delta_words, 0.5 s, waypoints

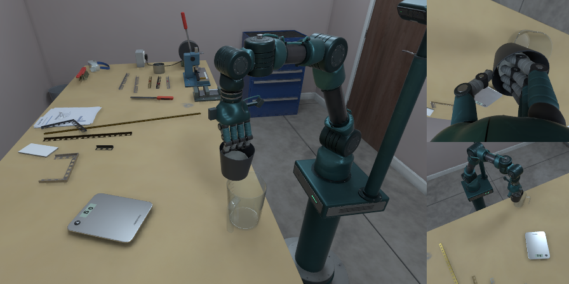R 48 444 706, 0 100 0, 46 0 -89, 13, tips 0 -18 144, 35 20 147, 12 13 146, -12 13 146, -35 18 147. Camera 681, 0 53 85, 100 1 0

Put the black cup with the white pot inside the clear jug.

R right 30 up 6 near 53 ccw 5 close 13t500504499i500496498m500501500r500501500l500496498
